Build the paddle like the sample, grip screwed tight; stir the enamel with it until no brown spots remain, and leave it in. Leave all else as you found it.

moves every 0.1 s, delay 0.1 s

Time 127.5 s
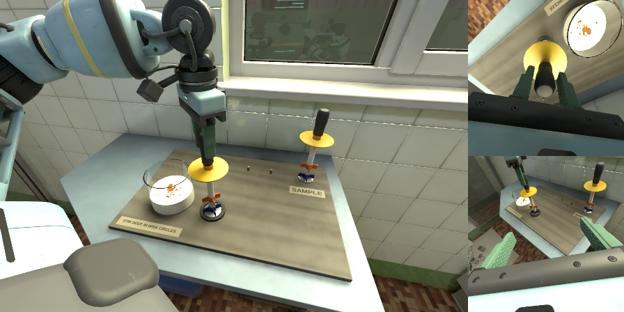C535 R556537274446539575580495560110e607584203 L486558336500600500449500586039e410515327

L500499499500495500500
L499499499500488500500
L499499500499475500500
L500499500499460500500
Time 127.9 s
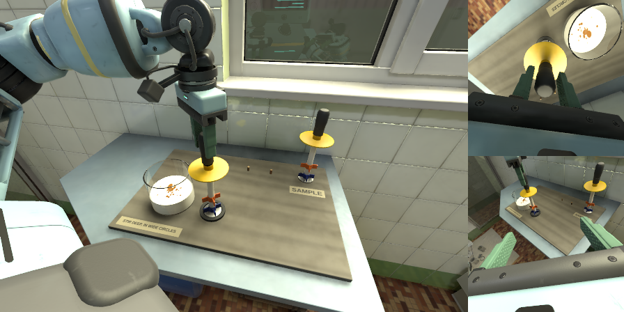C535 R556537274446539575580495560110e607584203 L486558335500600501442500581039e410515327

L501499500500451500500
L500500500500449500500e500496498
L500500500499449500500
L500501500499449500500
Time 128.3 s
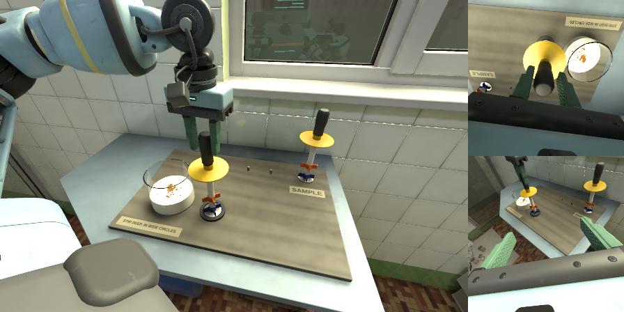C535 R556537274446539575580495560110e607584203 L486558335500600501404500527039e410513326

L500500500500449500500
L500500500500449500500e499496498
L500500500499448500500
L500500500499448500500
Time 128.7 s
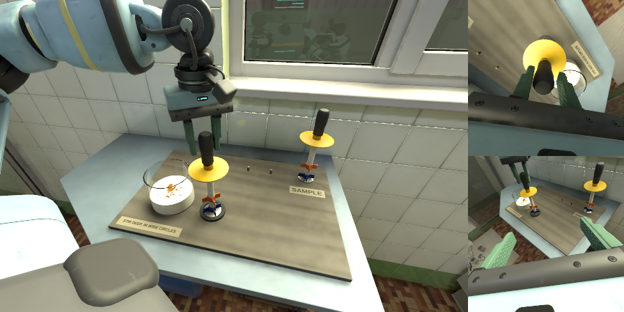C535 R556537274446539575580495560110e607584203 L486558335500600500412500452039e410510324

L500500500500449500500
L500500500500449500500
L500500500500449500500e500494496
L500500500500449500500
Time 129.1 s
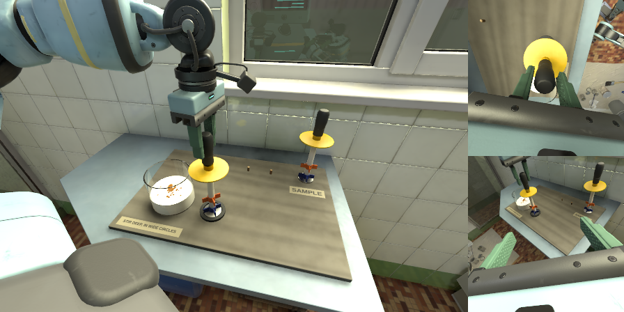C535 R556537274446539575580495560110e607584203 L486558336500600500480500402039e410506322

L500500500499449500500
L501499500499448499500
L500500500500448500500e500492495
L500500500500449500500
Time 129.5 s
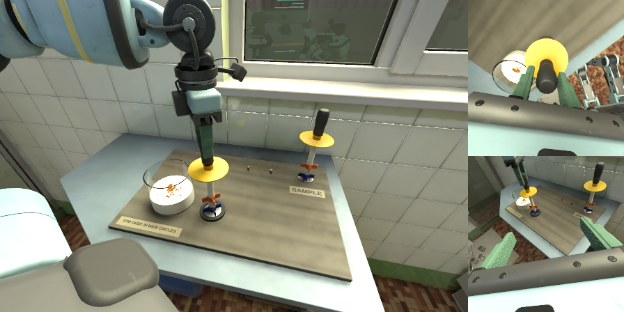C535 R556537274446539575580495560110e607584203 L486558336500600500555500416039e410502320

L500500500499449500500
L500500500499449500500
L500500500500449500500
L501500500500448500500e503488491
